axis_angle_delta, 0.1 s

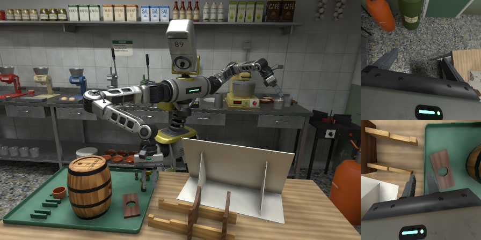R 335 -453 902, 22 -15 -96, -56 -83 0, 28. L 375 474 1167, 55 29 -78, 46 -89 0, 110. Base. Camera 987 -884 1403, -71 64 -29, 67 75 2

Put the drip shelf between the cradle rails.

right position: -2.5 -1.0 -0.5; rotation: 0.14 0.09 0.99 3.0
left position: 0.0 0.0 0.0
base: 0.0 0.0 0.0
